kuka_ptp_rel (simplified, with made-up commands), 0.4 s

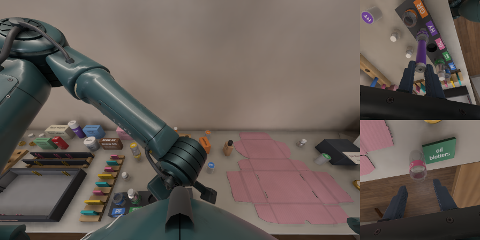R joints 54 84 -74 46 -95 91 -41, 219 -743 949, -40 -3 -92, 6 -100 0, 48. L joints 111 5 -108 131 -86 82 -9, 259 40 1029, 20 22 -95, -75 66 0, 19. Torso joints 472. Base. Head 0 41. Camera 113 0 1407, 75 0 -66, 0 -100 0

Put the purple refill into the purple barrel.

R: PTP_REL {A1 -4.89, A2 -4.86, A3 -1.63, A4 -6.39, A5 3.50, A6 -5.93, A7 -1.60}
L: PTP_REL {A1 -0.25, A2 -0.44, A3 -2.30, A4 -0.98, A5 -0.60, A6 -1.09, A7 -1.03}
L: GRIP(15.0)
